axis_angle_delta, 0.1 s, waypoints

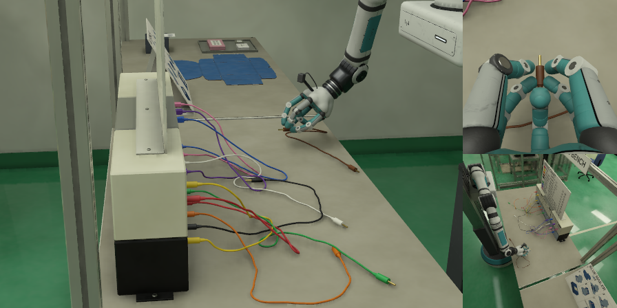R 310 -529 61, 74 12 -66, -43 -67 -61, 23, tips 0 -25 147, 23 -7 147, 9 8 144, 13 -17 93, -10 -5 144. Base. Camera 738 1420 716, -12 -93 -35, -99 12 0

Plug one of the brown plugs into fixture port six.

position: 2.1 1.0 2.8; rotation: -0.34 0.18 -0.92 0.7; gripper: 0.8; thumb: 0.0 0.1 0.0; index: 0.0 0.0 0.0; middle: -0.8 -0.6 -0.5; ring: 0.0 0.0 0.0; little: 1.1 0.6 -0.8
base: 0.0 -0.1 0.0
